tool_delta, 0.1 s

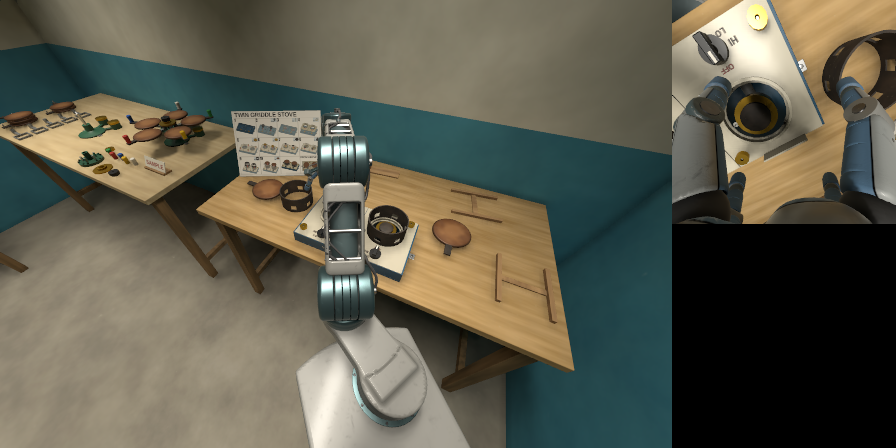R -18 571 689, -5 99 10, 16 -9 98, 160, tips 0 -94 157, 93 0 157, 0 94 158, -93 0 157. Base. Head -19 48. Camera 717, 0 74 67, 100 0 0

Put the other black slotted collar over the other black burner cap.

R563527514495504509500t500500500i500500501m500501499r500500500 B500500500 E500500
